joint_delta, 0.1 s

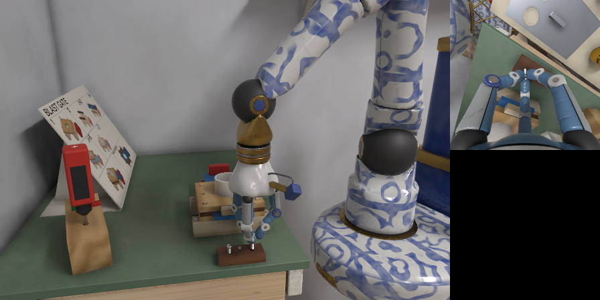R joints -56 8 -62 133 11 44 -1, 367 -12 893, -1 0 -100, 98 -21 -1, 6, tips 0 -10 146, 10 5 147, -10 6 146. Torso joints 462. Base. Camera 639 493 1248, -37 -87 -31, -92 40 -1

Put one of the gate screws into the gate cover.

R471442479485425539561494t500505497i492496496m507496496
